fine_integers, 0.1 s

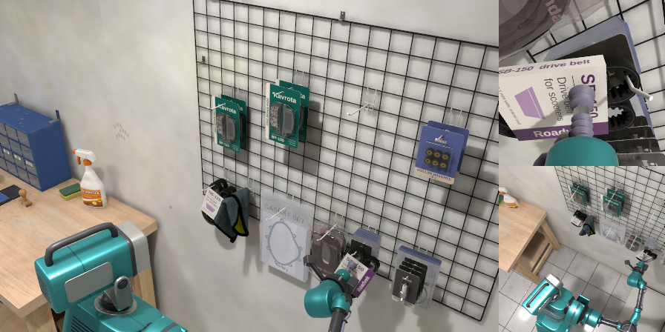R 537 -394 1192, 100 3 -7, 7 -21 97, 0. Camera -406 -743 2042, 70 52 -49, 60 -80 0
53656,-39353,119228,14137,11690,13483,0

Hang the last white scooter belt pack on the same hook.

52705,-39359,120043,14124,11683,13488,0
